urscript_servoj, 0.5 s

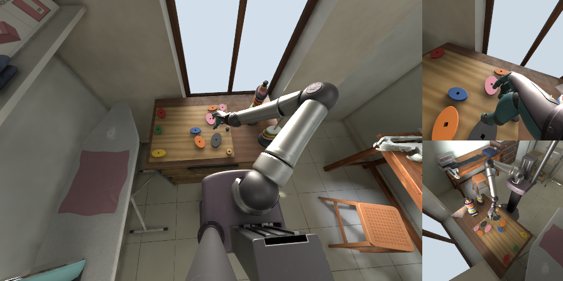R joints 41 71 46 112 16 -22 -39, 541 91 939, 0 43 -91, 100 -1 0, 45, tips 15 6 125, 15 88 125, 6 44 74, -10 40 66, -21 39 60. Torso joints 847. Base. Camera 6 148 1713, 46 -3 -89, -7 -100 0
servoj([0.7232, 1.2427, 0.8080, 1.9551, 0.2733, -0.3869, -0.6866])
rq_move(137)
set_thumb([0.015, 0.006, 0.125])
set_index([0.015, 0.088, 0.125])
set_middle([0.006, 0.044, 0.074])
set_ring([-0.010, 0.040, 0.066])
set_little([-0.021, 0.039, 0.060])
set_torso([0.847])
set_base([0.000, 0.000, 0.0000])

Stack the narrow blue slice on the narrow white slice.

servoj([0.3925, 1.4793, 0.8079, 1.7353, 0.3402, -0.5763, -0.6755])
rq_move(136)
set_thumb([0.015, 0.005, 0.125])
set_index([0.014, 0.089, 0.125])
